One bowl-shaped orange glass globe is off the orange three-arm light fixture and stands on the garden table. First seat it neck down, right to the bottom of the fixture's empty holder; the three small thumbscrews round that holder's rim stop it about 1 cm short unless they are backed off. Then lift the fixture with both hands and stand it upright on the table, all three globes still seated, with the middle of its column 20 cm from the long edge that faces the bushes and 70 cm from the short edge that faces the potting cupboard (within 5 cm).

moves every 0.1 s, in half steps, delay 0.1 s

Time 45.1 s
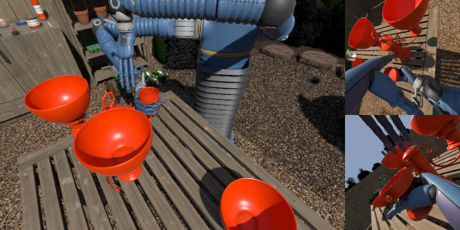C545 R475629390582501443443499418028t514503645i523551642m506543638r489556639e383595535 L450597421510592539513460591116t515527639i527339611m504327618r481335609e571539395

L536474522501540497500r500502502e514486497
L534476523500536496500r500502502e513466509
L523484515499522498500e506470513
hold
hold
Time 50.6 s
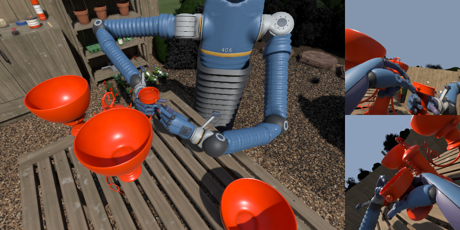C545 R475629390582501443443499418029t514502644i523551642m506543638r489556639e383595536 L482618372441508580565563542002t523477645i523439643m505481580r492477566e624675399

Lm500497495r500496497
Lm500496496r500496497
Lm500496496
Lm500496496
Lm500496496
R503498501 L501498502m500496496
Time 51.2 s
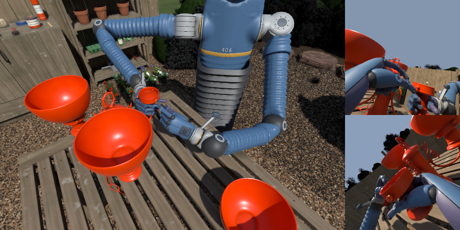C545 R475629390582501443443499418029t514502644i523551642m506543638r489556639e383595536 L482618372441508581565563541005t523477645i523439643m505474571r492471561e623676400

Re499486489 Lm500496497e496494506
R503500501e498476483 L504500503e496488511
Re496464479 Lm500499499e496480515
Re496460475 Le496478518
Re496454470 Le494474519
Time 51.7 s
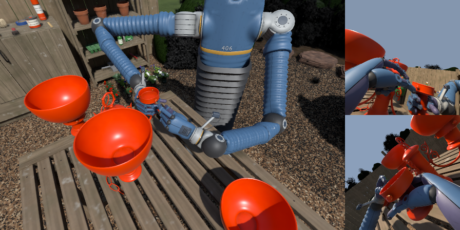C545 R475629390582500443443499418029t514502644i523551642m506543638r489556639e383589533 L483618372441508581565563541007t523477645i523439643m505469568r492471561e623672402

Re497450468 Le492470520
Re498448465 Le493468521
Re497448463 Le492466520
Re498452465 L501498502e493468517
R503498501e500458469 Le491472513
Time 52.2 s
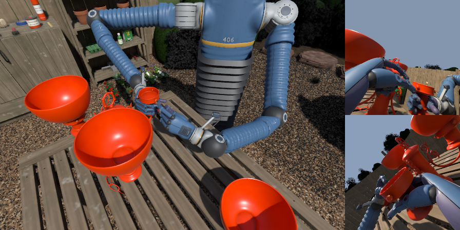C545 R475629390582500443443499418029t514502644i523551642m506543638r489556639e382578527 L483618372441508581565563541007t523477645i523439643m505469568r492471561e622666406

Re500466473 L503496501e492476511
Re500476478 Le493482508
R503496501 L503494501
hold
hold
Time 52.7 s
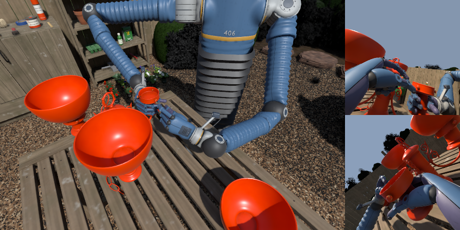C545 R475629390582500443443499418029t514502644i523551642m506543638r489556639e382571522 L483618372441508581565563542007t523477645i523439643m505469568r492471561e622661409

hold
hold
hold
L501494502488500513500
L500492504478500527500
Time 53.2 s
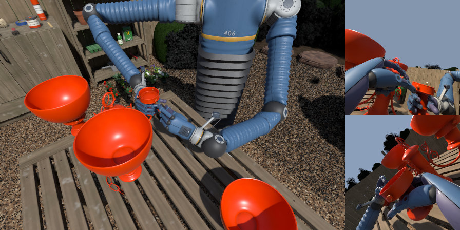C545 R475629390582501443443499418029t514502644i523551642m506543638r489556639e382571522 L483618372441508580563566540007t523477645i523439643m505469568r492471561e621661410

L497490508466500539500e436506525
L499490507457500548500e440492510
L500488509452502555500e455472487
L500492509450502556500e471458465
L500490509450500556500e479448457
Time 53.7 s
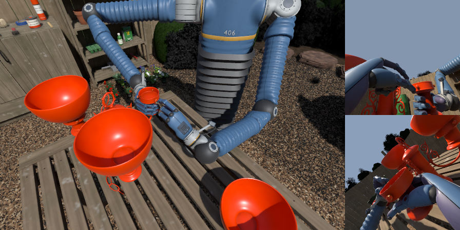C545 R475629390582501443443499418029t514502644i523551642m506543638r489556639e382570522 L481617373437512577527596508007t523477645i523439643m505469568r492471561e610658410

L500492509450500556500e481442453
L501492511451500558500e482438451
L501492511450500556500e484434450
L501494511450500556500e480438456
Rr500497500 L503494510450502556500e481436458
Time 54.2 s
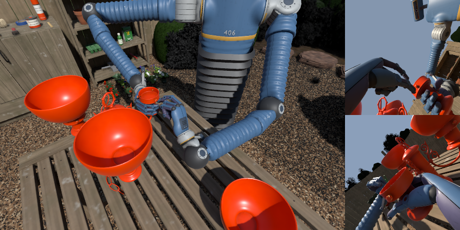C545 R475629390582501443443499418029t514502644i523551642m506543638r489556639e382570522 L481616375430511571478591464007t523477645i523439643m505469568r492471561e607644398

L501496511450502556500e481438462
L501494511449500555500e482442469
L501496511449500555500e485448474
L502496513450500556500e488454477
L502500513450500556500e487470484
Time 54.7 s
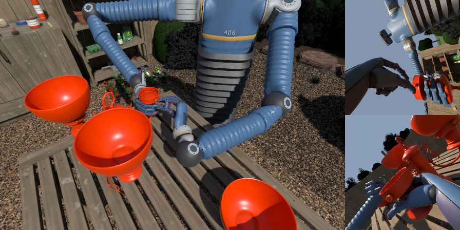C545 R475629390582501443443499418029t514502644i523551642m506543638r490557640e382570522 L480616378426505567442545432007t523477645i523439643m505469568r492471561e606631390

L501500511453500553500e487482491
Rr499495499 L500498509462502544500e489488496
L501496506471500532500
L497496508482500518500
L496496509
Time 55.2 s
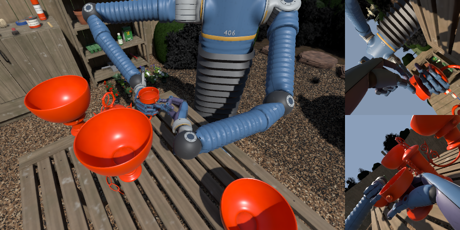C545 R475629390582501443443499418029t514502644i523551642m506543638r489557640e382570522 L480616379425500566434500425007t523477645i523439643m505469568r492471561e606629389

L492496511e488490499
L490498512e491486496
L490496512e492482493
L492496511e492484493
L494496510e490490498
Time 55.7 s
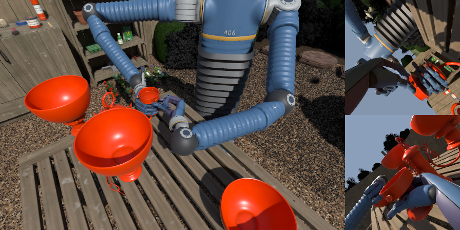C545 R475629390582501443443499418029t514502644i523551642m506543638r489557640e382570522 L477616382425500567433500425007t523477645i523439643m505469568r492471561e605626387

L495496507e487496502
L498496505
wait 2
Li500499500
Li500498499
Lt499492500i500514497
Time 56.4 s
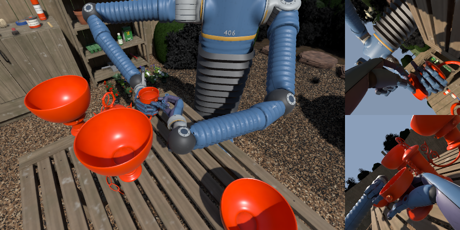C545 R475629390582501443443499418029t514502644i523551642m506543638r489557640e382570522 L476616383425500567433500425008t523477645i523438642m505469568r492471561e605626387

Rr500494498 Li500513498
Li499512498
Li497513496
Lt500494499i497514495
Lt501491499i497515494
Lt501487498i497517491
Lt501486498
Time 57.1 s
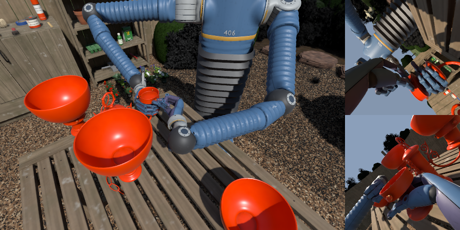C545 R475629390582501443443499418029t514502644i523551642m506543638r489556639e382570522 L476616383425500567433500425000t522470644i523450642m505469568r492471561e605626387

Lt501485498i496517491
Lt500485498
hold
hold
L497492504509500491500
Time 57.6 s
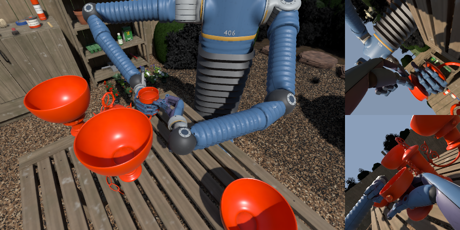C545 R475629390582501443443499418029t515502644i523551642m506543638r489556639e382570522 L476616382425500567433500425000t523467644i524452640m505469568r492471561e605626387

L497492504521500479500
L497492504533500463500e485504505
L495492503542500454500e488506508
L494492501546500448500e491508509
L494492501547498447500e493518513
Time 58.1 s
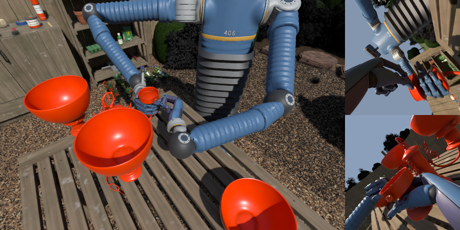C545 R474629390582501443443499418029t515502644i523551642m506543638r489556639e382571523 L476616382426505567439537430000t523466644i524451640m505469568r492471561e604627388

L496494500547498447500e496534520
R507498501 L496496502548500449500e496544527
L496496500548500449500e496554533
L494496501547498447500e500556536
L494498501547498447500e499564543
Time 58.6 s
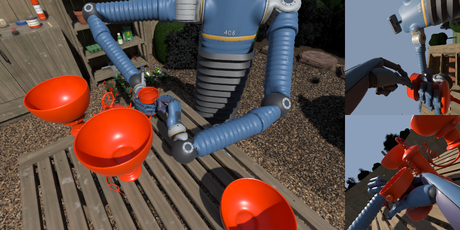C545 R474629390582501443443499418029t515503644i523551642m506543638r489556639e382570522 L475617381430511571469584456000t524466644i524451640m505469568r492471561e607639394

L494498501547498447500e496568551
L496500500548498449500e496570555
L496500500547498447500e505558547
L494500501547498447500e514548538
L496502502547498447500
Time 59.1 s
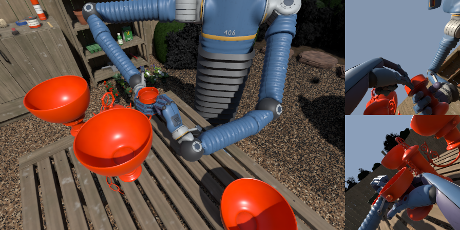C545 R474629390583501444444499417029t515503644i523551642m506543638r489556639e382570522 L475618381436513575515599495000t524466644i524452640m505469568r492471561e610654405

L496502502547498447500
L497502504547498447500e546506497
L497504504547498447500e545504496
L498504505547498447500
L496504506547498445500
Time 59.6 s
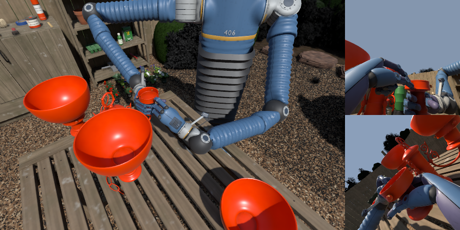C545 R474629390583501443444499417029t515503644i523551642m506543638r489556639e382570522 L475619381441509580557575534000t524467644i524452640m505469568r492471561e624655404

L499504507547498445500
L499504507545498446500e555442453
L499504507545498446500e545440455
L500504509545500446500
L501502511547500445500
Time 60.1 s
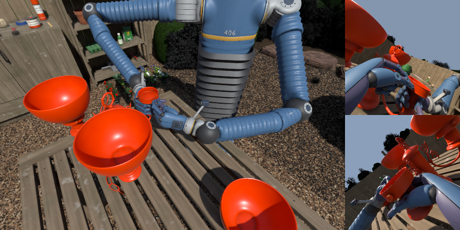C545 R474629390583501444444499417029t515503644i523551642m506543638r489556639e382571522 L475619382443502582581522555000t524467644i524452640m505469568r492471561e639639391

L501502511547500445500
L503502510545500446500e520378441
L503502510544500445500e509382451
L503500510546500444500e497374454
L504500509546500444500e490382462
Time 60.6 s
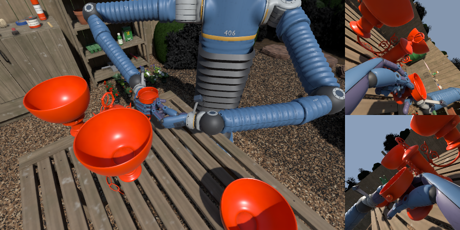C545 R474629390583501444444499417029t515503644i523551642m506543638r489556639e382571523 L476619382443494582577460551000t524467644i524452640m505469568r492471561e645608377

L504498509544500445500e481400471
L505498511544502445500
L504498509545502446500e468432485
L504496509547502445500e463446489
L504496509546500444500e461468493
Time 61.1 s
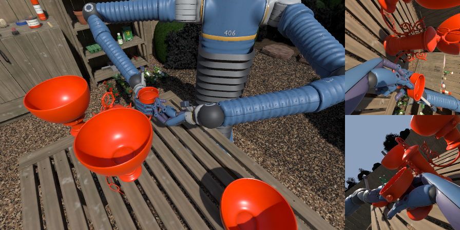C545 R474629390582501443443499418029t515503644i523551642m506543638r489556639e382570522 L477619383439488578546414523000t524467644i524453640m505469568r492471561e641588372

L503494510546502444500e455476496
L503494510545502446500e454490498
L503492510545502446500e453504501
L503492510547502445500e451532504
L500492509547502447500e448538508
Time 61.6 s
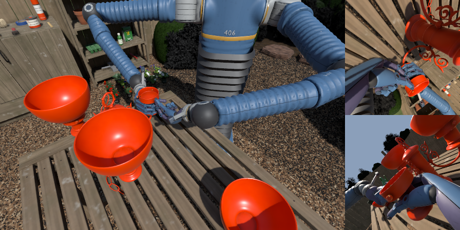C545 R475629390582501443443499418029t515503644i523551642m506543638r489556639e382571522 L478618383433488573500401484000t524467644i524453640m505469568r492471561e633587372

L500490509547502447500e445540510
L500490509547502447500e443542511
L497490508546502448500e444540513
L497490508537502457500
L497492508527502469500
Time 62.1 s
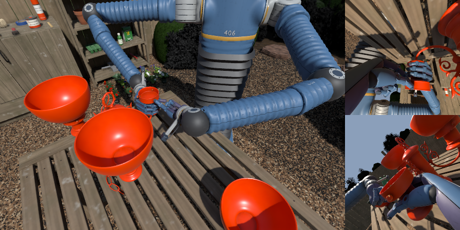C545 R475629390582501443443499418029t515503644i523551642m506543638r489556639e382571523 L478617383428491569458426447000t523466644i524452640m505469568r492471561e623595374

L497494508516502483500
hold
hold
Lt500511501i500491500
Lt499521501i498491500
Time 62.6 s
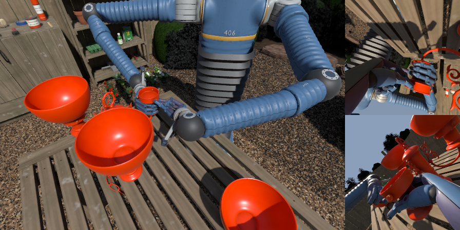C545 R475629390582501443443499418029t515503644i523551642m506543638r489556639e382571522 L477617383427493568451437441000t523466644i524452640m505469568r492471561e620595374

Lt499526500i498491499
Lt499515500i498490499
L503496501t500498500i501493501
Lt500489500i502496503
hold
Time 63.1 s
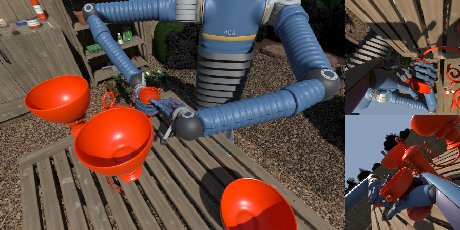C545 R475629390582501443443499418029t515503644i523551642m506543638r489556639e382570522 L477617384427493568450437441017t522486645i522438640m505469568r492471561e620595374

Lt500494500
hold
hold
L503498501486500516500i499501501
L505500502470500535500
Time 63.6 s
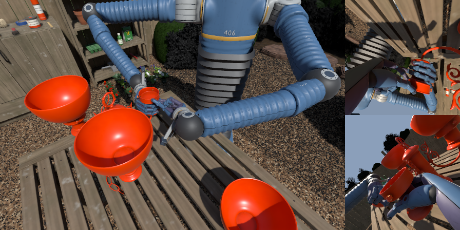C545 R475629390582501443443499418029t515502644i523551642m506543638r489556639e382570522 L477617384428492569451436441009t523478645i523438642m505469568r492471561e620595374

L505502502453500555500
L504504500440498568500e548528503
L504504498433498576500i500500499
L504502498431500577500
L502504499431500577500e547562517
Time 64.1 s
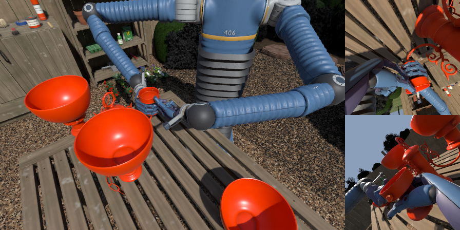C545 R475629390582501443443499418029t515503644i523551642m506543638r489556639e382570522 L478618384434488574505401489009t523478645i522439642m505469568r492471561e634604375

L499502498434498578500
L499502498434498578500
L497502499432500579500e519602542
L496500497432500579500
L495500498434498578500
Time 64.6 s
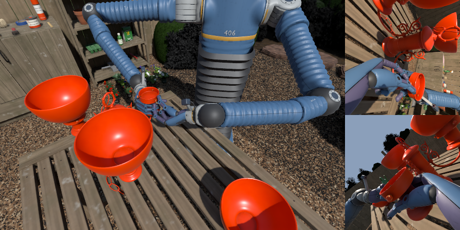C545 R475629390582501443443499418029t515503644i523551642m506543638r489556639e382570522 L477619383442493581567438542009t523478645i523439642m505469568r492471561e642627384

L495498498437498576500
L496496497440498572500
L496496497440500572500e429622596
L496496497440500572500
L497494499440500572500
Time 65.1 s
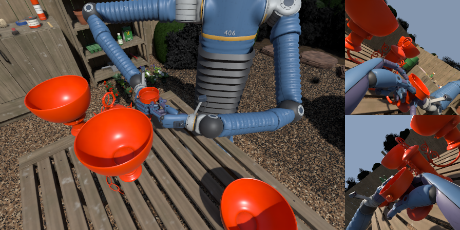C545 R475629390582501443443499418029t515502644i523551642m506543638r489556639e382570522 L476620382443504582581520555009t523478645i523439642m505469568r492471561e629658406

L498492501438502573500
L500490500438502573500e401532556
L500490500440502572500e435494508
L502490499440502572500e463466471
L503488501437500572500e473446451
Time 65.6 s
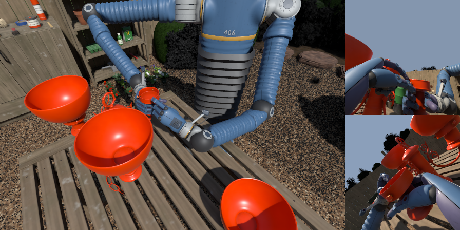C545 R475629390582501443443499418029t515502644i523551642m506543638r489556639e382571522 L475619381439511578545586523009t523478645i523439642m505469568r492471561e610664416

L503488501436500574500e476432438
L504488503435502575500e478418428
L504490503433502576500e479406423
L504488504431500577500e481396422
L505490506431500577500e480398434
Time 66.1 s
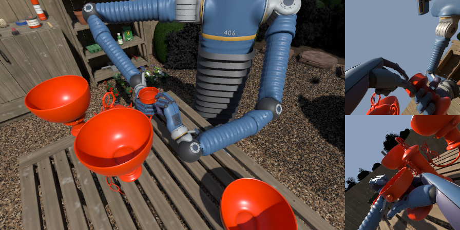C545 R475629390582501443443499418029t515502644i523551642m506543638r489556639e382570522 L475617381431511571480592467009t523478645i523439642m505469568r492471561e606644398

L506492508431500577500e479406444
L506494508429500578500e479422457
L506496508428500576500e484438468
L506496508433502572500e487458479
L505496506446502558500e492474488
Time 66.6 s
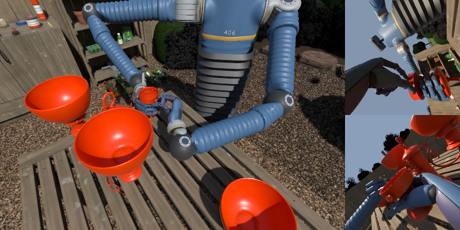C545 R475629390582501443443499418029t515502644i523551642m506543638r489556639e382570522 L476616383425504566439534429009t523478645i523439642m505469568r492471561e605628389

L504496504462502544500e494488496
L504494503480500523500
hold
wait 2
L501498502
Rt500512501
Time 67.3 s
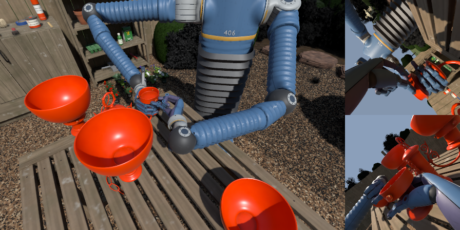C545 R475629390582501443443499418029t515503644i523551642m506543638r489556639e382570522 L476616383425500566434501425009t523478645i523439642m505469568r492471561e605626387

L503498501
Li501499501
L503498501498500501500
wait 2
Lt500493500i500510500
Li501509501
hold
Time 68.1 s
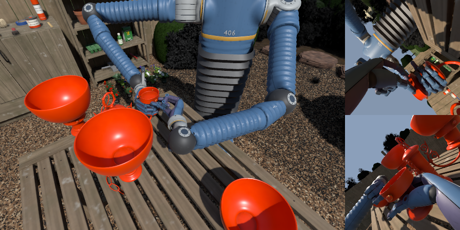C545 R475629390582501443443499418030t514501644i523551642m506543638r489556639e382570522 L476616383425500566434500425008t523477645i524439643m505469568r492471561e605625387

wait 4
Rt502513502r500494498
hold
hold
L500496504510500488500
L499494503520500477500
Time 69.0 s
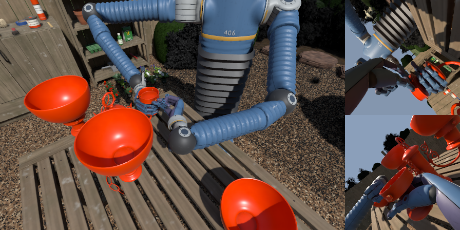C545 R475629390582501443443499418029t514502644i523551642m506543638r490556639e382570522 L476616383425501566434504425000t523471645i524447644m505469568r492471561e605626387

L498494501533500463500e487502504
L498494501542500454500
L497494499546500448500
L497496499547500447500e492530520
L497498499547498447500
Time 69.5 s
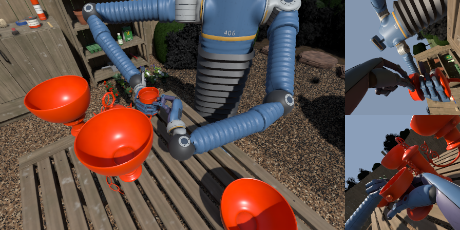C545 R475629390582501443443499418029t515502644i523551642m506543638r490556639e382571522 L475616382427507568446554436000t523471645i525447644m505469568r492471561e605629389

L498498501547498447500e498546528
L497496499546498448500e499554534
L497498499547500450500e496562542
L498500501548500449500e499564543
L498500501547498447500e506562544
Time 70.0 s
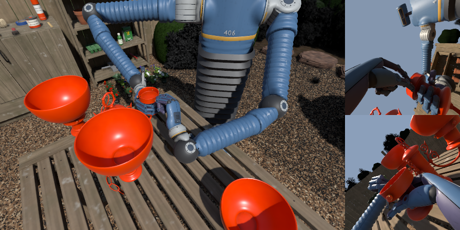C545 R475629390582501443443499418029t515502644i523551642m506543638r490556639e382570522 L475617382432512572482593468000t523471645i525447643m505469568r492471561e607643397

L498502501546498448500e507560546
L498502501546498448500e504560549
L496502502547498447500e515550539
L496502502547498447500
L499504503547498447500e541518506
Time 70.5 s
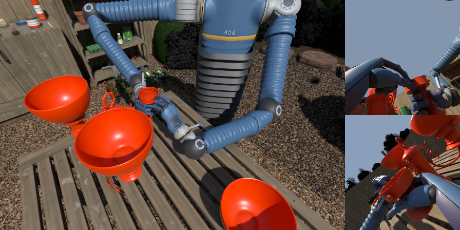C545 R475629390582501443443499418029t515502644i523551642m506543638r490556639e382570522 L475618381437512577529595509000t523471645i524448643m505469568r492471561e613655406

L500504504546498448500e544512503
L500504504546498448500
L500502504546498448500
L501502506545498446500
L503504505545500446500e559456457
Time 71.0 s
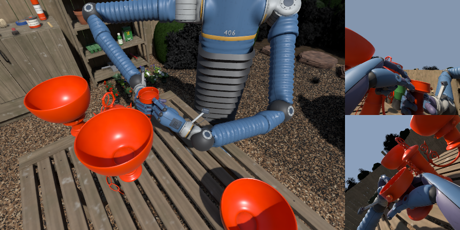C545 R475629390582501443443499418029t515502644i523551642m506543638r490556639e382570522 L475619382441507581564566540000t523472645i524448643m505469568r492471561e624655404

L504502507545500446500t500498499
L504502507545498446500t501496499e550430448
L504498507545500446500t501495499e546414444
L504498507545500446500e538398438
L504498507545500446500t501498500e530390438
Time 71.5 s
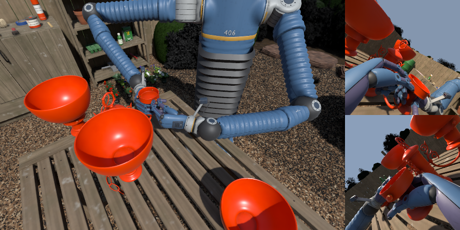C545 R475629390582501443443499418029t515502644i523551642m506543638r490556639e382570522 L476620383444499583583502556000t523470644i525447643m505469568r492471561e642634388

L504498507545500446500t501500500e520378441
L504496507545500446500t501501500
L505496506545500446500t501502500
L505496506545500446500e490384462
L505496506544502445500e479396470
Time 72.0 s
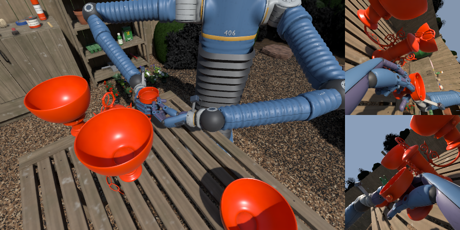C545 R475629390582501443443499418029t515502644i523551642m506543638r490556639e382570522 L477620383441492580569443545000t523473644i525447643m505469568r492471561e646603375

L505494506544502445500t499499500e471416479
L505492506545502446500t499497500e468432485
L505492506545502446500t499496500e466452490
L505492506545502446500t499495500e461464493
L505492506546502448500t500495500e460478496
